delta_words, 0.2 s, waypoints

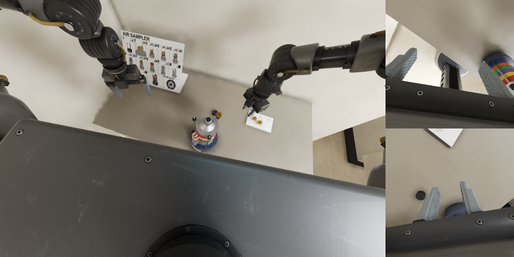R 284 575 347, 0 100 -1, 42 -1 -91, 37. L -245 435 348, 0 100 0, 99 0 10, 110. Base. Camera 751, 0 92 40, 100 0 0

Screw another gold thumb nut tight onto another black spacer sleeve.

R right 30 down 30 away 10 ccw 22 L right 1 away 1 B500500500
